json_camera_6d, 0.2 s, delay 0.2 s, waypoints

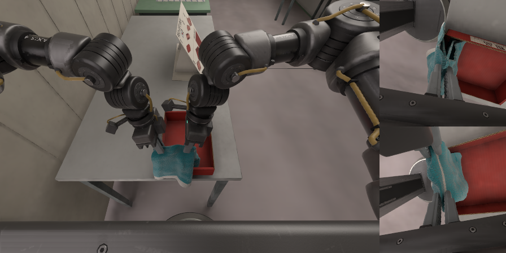R -8 65 509, -23 70 67, 0 -69 72, 8. L -92 67 510, 23 68 69, 1 -71 70, 8. Base. Head 0 55. Camera 1440, 0 -57 -82
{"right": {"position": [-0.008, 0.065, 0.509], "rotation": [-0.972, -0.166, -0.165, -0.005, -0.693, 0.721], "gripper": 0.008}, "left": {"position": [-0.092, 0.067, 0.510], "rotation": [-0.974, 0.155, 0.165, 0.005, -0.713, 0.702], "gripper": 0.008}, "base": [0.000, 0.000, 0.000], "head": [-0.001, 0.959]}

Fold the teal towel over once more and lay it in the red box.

{"right": {"position": [0.033, 0.044, 0.540], "rotation": [-0.974, -0.172, -0.150, -0.004, -0.645, 0.764], "gripper": 0.006}, "left": {"position": [-0.053, 0.046, 0.539], "rotation": [-0.974, 0.154, 0.167, 0.004, -0.722, 0.692], "gripper": 0.004}, "base": [0.000, 0.000, 0.001], "head": [-0.008, 0.958]}
